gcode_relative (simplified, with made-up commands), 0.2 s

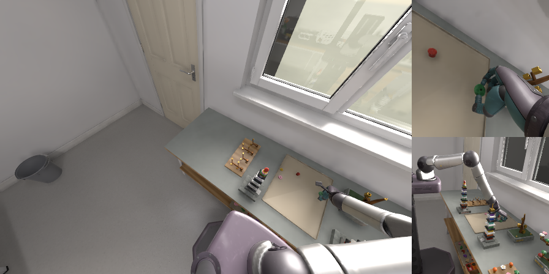R 608 -231 43, 0 0 -100, 97 -24 0, 15, tips 17 26 107, 18 67 108, 6 44 64, -10 41 57, -21 40 52. Base. Camera 2 197 933, 47 37 -80, 61 -79 0

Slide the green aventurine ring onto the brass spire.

G91 G1 X0.5 Y-0.6 Z3.6 A0.0 B0.0 C0.0 S0.0
M100 (ring) -0.7 1.0 -0.7
